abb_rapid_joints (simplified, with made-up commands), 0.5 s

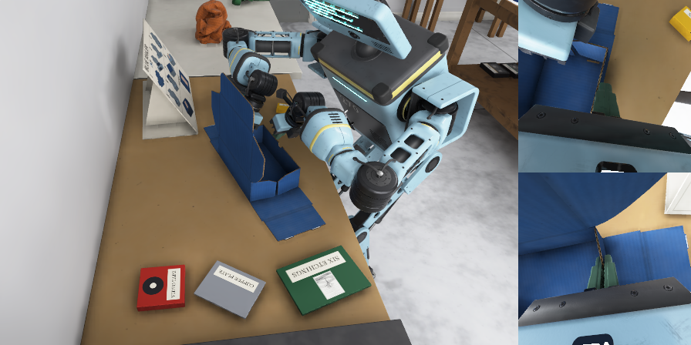R joints 122 39 -89 123 60 -89 86, 520 -136 50, 48 -2 -87, -2 -100 0, 3. L joints 114 24 -78 123 76 -70 6, 404 -54 78, 11 -54 -83, -99 1 -14, 0. Torso joints 304. Base. Camera 992 829 841, -39 -65 -66, -87 49 3
T_ROB_R: MoveAbsJ [121.8,38.6,-89.0,123.2,59.7,-88.8,86.0], v10, fine, tool0;
T_ROB_R: g_MoveTo 2.8;
T_ROB_L: MoveAbsJ [114.2,24.1,-78.0,123.3,75.7,-69.8,6.1], v10, fine, tool0;
T_ROB_L: g_MoveTo 0.0;
Set_torso [304.3];
Set_base [0.0,0.0,0.0];

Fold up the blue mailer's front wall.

T_ROB_R: MoveAbsJ [118.4,38.3,-98.2,133.8,30.8,-92.9,99.5], v100, fine, tool0;
T_ROB_R: g_MoveTo 3.6;
T_ROB_L: MoveAbsJ [114.1,24.0,-78.1,123.1,75.2,-69.5,5.8], v10, fine, tool0;
T_ROB_L: g_MoveTo 0.3;
Set_base [-0.1,-0.1,0.0];
